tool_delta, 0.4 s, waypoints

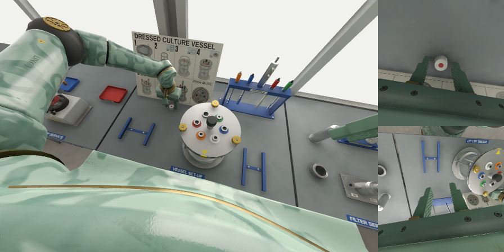R 306 222 102, -23 97 7, -97 -23 -1, 34. L -94 542 417, 0 100 -1, -96 0 30, 45. Base. Head 15 62. Camera 1385, 0 88 48, 100 0 0

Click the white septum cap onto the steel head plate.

R500500500 L500500506501499500500 B500500499 E500500
